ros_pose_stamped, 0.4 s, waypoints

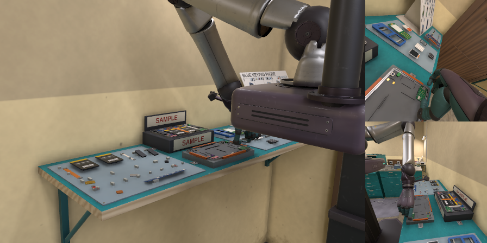R 398 -262 35, 0 0 -100, -4 -100 0, 23, tips 17 20 107, 17 73 108, 6 44 74, -10 41 66, -22 39 60. Base. Camera -255 677 355, 70 -68 -21, -69 -72 3
pose: {position: {x: 0.3984, y: -0.2624, z: 0.0348}, orientation: {x: -1.000, y: 0.022, z: 0.000, w: 0.002}}
gripper: {position: 0.0227}
thumb: {thumb_x: 0.0166, thumb_y: 0.0204, thumb_z: 0.1070}
index: {index_x: 0.0169, index_y: 0.0726, index_z: 0.1076}
middle: {middle_x: 0.0064, middle_y: 0.0436, middle_z: 0.0740}
ring: {ring_x: -0.0102, ring_y: 0.0405, ring_z: 0.0658}
little: {little_x: -0.0215, little_y: 0.0387, little_z: 0.0596}
base: {forward: 0.0000, left: 0.0000, turn_left: 0.000}

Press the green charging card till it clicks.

pose: {position: {x: 0.3990, y: -0.2631, z: 0.0365}, orientation: {x: -0.996, y: -0.089, z: 0.001, w: 0.001}}
gripper: {position: 0.0044}
thumb: {thumb_x: 0.0170, thumb_y: 0.0325, thumb_z: 0.1061}
index: {index_x: 0.0179, index_y: 0.0606, index_z: 0.1076}
middle: {middle_x: 0.0065, middle_y: 0.0437, middle_z: 0.0739}
ring: {ring_x: -0.0102, ring_y: 0.0406, ring_z: 0.0660}
little: {little_x: -0.0207, little_y: 0.0389, little_z: 0.0589}
base: {forward: -0.0001, left: 0.0001, turn_left: 0.000}
